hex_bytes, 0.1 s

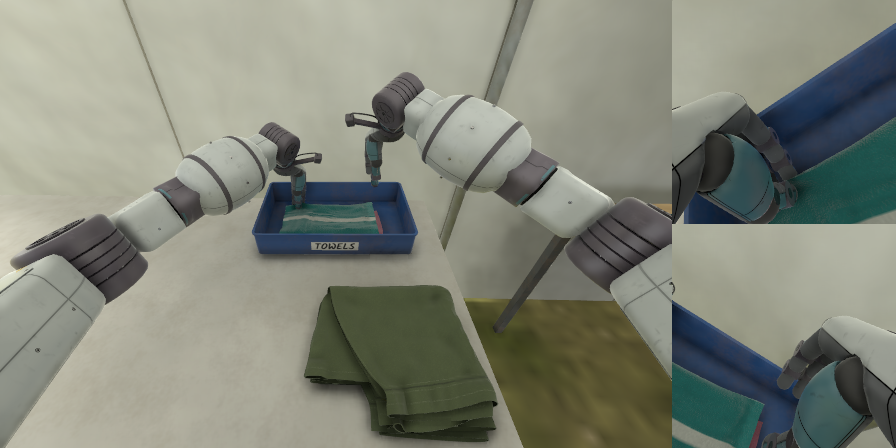R 107 380 697, 0 100 -4, 0 4 100, 53, tips 21 22 153, 30 95 155, 6 95 155. L -123 510 741, 0 99 -14, 0 -14 -99, 0, tips 22 -50 152, 30 -70 154, 6 -68 152. Base. Head 0 39. Camera 556, 0 63 78, 100 0 0

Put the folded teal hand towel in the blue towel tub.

8008008008008008008DC8008008008008008008008008008008067FD82E800800EF57F885680D8047BE8077FF7D6808800800800800800
